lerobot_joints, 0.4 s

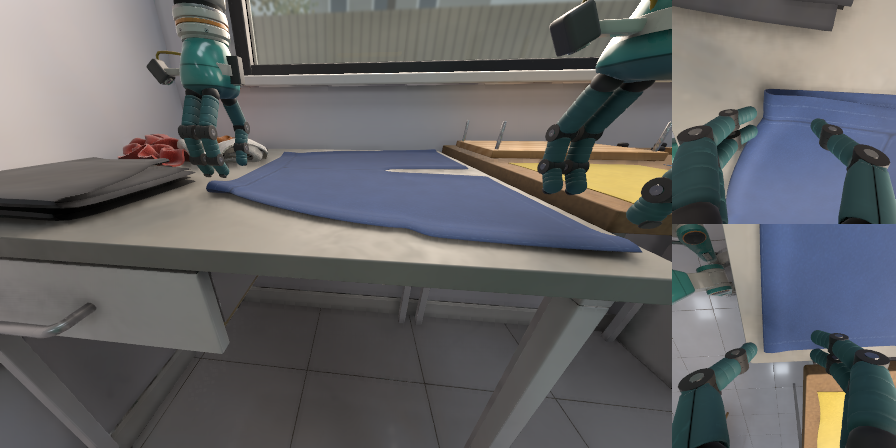R joints 114 104 -83 144 99 -78 79, 340 -281 851, 1 1 -100, 97 -26 1, 59, tips 0 -39 146, 12 37 147, -12 37 147. L joints 128 52 -97 87 -74 77 45, 562 97 848, 0 1 -100, 97 -26 0, 60, tips 0 39 146, 12 -38 146, -12 -38 146. Torso joints 359. Base. Head -9 26. Camera 183 -14 912, 89 -14 -44, -15 -99 0
{"right_j1.pos": 114.1, "right_j2.pos": 103.8, "right_j3.pos": -83.2, "right_j4.pos": 143.5, "right_j5.pos": 98.7, "right_j6.pos": -77.9, "right_j7.pos": 79.4, "right_grip.pos": 47, "right_thumb_x.pos": 0.0, "right_thumb_y.pos": -38.9, "right_thumb_z.pos": 145.6, "right_index_x.pos": 11.5, "right_index_y.pos": 37.4, "right_index_z.pos": 146.6, "right_middle_x.pos": -11.5, "right_middle_y.pos": 37.4, "right_middle_z.pos": 146.6, "left_j1.pos": 128.4, "left_j2.pos": 51.6, "left_j3.pos": -96.6, "left_j4.pos": 87.2, "left_j5.pos": -73.6, "left_j6.pos": 77.3, "left_j7.pos": 44.6, "left_grip.pos": 47, "left_thumb_x.pos": 0.0, "left_thumb_y.pos": 38.9, "left_thumb_z.pos": 145.5, "left_index_x.pos": 11.5, "left_index_y.pos": -37.7, "left_index_z.pos": 146.4, "left_middle_x.pos": -11.5, "left_middle_y.pos": -37.7, "left_middle_z.pos": 146.4, "t1.pos": 359.3, "forward.pos": 0.0, "left.pos": 0.0, "turn_left.pos": 0.0, "pan.pos": -8.7, "tilt.pos": 25.8}

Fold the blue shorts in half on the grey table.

{"right_j1.pos": 78.9, "right_j2.pos": 100.8, "right_j3.pos": -45.3, "right_j4.pos": 143.7, "right_j5.pos": 98.1, "right_j6.pos": -82.8, "right_j7.pos": 81.6, "right_grip.pos": 47, "right_thumb_x.pos": 0.0, "right_thumb_y.pos": -39.0, "right_thumb_z.pos": 145.6, "right_index_x.pos": 11.5, "right_index_y.pos": 37.7, "right_index_z.pos": 146.7, "right_middle_x.pos": -11.5, "right_middle_y.pos": 37.7, "right_middle_z.pos": 146.7, "left_j1.pos": 127.8, "left_j2.pos": 51.7, "left_j3.pos": -96.9, "left_j4.pos": 87.8, "left_j5.pos": -74.2, "left_j6.pos": 76.4, "left_j7.pos": 45.0, "left_grip.pos": 48, "left_thumb_x.pos": 0.0, "left_thumb_y.pos": 39.2, "left_thumb_z.pos": 145.5, "left_index_x.pos": 11.5, "left_index_y.pos": -37.7, "left_index_z.pos": 146.2, "left_middle_x.pos": -11.5, "left_middle_y.pos": -37.7, "left_middle_z.pos": 146.2, "t1.pos": 358.8, "forward.pos": 0.0, "left.pos": -0.2, "turn_left.pos": 0.0, "pan.pos": -8.8, "tilt.pos": 25.8}
